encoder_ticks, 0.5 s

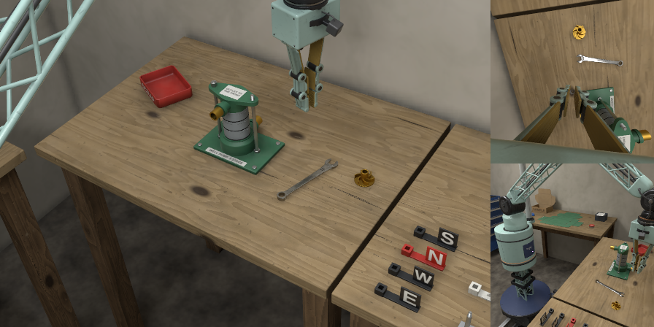R joints 7 51 75 0 55 -81, 958 -117 125, -1 0 -100, -96 27 1, 12. Torso joints 145. Camera -50 -753 997, 58 48 -66, 58 -81 -8
2130,2625,2899,2050,2676,1122,12,145

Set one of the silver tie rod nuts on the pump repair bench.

2141,2686,2856,2049,2652,1555,0,145
